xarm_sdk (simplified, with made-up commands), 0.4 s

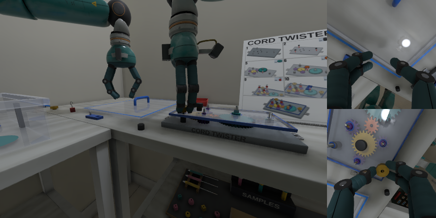R 432 131 55, 1 -4 -100, -87 -48 1, 15, tips 0 -17 145, 12 16 146, -12 15 146. L 458 350 71, -1 0 -100, 56 -83 0, 33, tips 0 26 145, 12 -25 147, -12 -24 146. Base. Head 28 12. Camera 169 44 103, 86 46 -21, 47 -88 0
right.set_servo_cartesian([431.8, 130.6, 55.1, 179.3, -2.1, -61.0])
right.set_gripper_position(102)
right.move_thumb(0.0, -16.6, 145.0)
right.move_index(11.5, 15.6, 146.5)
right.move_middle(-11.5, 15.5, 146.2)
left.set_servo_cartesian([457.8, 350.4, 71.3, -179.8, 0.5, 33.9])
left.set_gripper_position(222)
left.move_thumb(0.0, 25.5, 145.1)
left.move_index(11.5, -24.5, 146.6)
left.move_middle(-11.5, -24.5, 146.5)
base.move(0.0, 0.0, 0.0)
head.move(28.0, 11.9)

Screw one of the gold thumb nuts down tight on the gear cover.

right.set_servo_cartesian([430.9, 129.6, 55.1, 179.2, -1.8, -113.9])
right.set_gripper_position(1)
right.move_thumb(0.0, -6.8, 141.1)
right.move_index(11.5, 6.8, 142.9)
right.move_middle(-11.5, 9.0, 144.1)
left.set_servo_cartesian([457.5, 350.2, 71.2, -179.8, 0.6, 33.9])
left.move_thumb(0.0, 25.6, 145.0)
left.move_index(11.5, -24.6, 146.5)
left.move_middle(-11.5, -24.6, 146.4)
base.move(0.1, -0.2, 0.0)
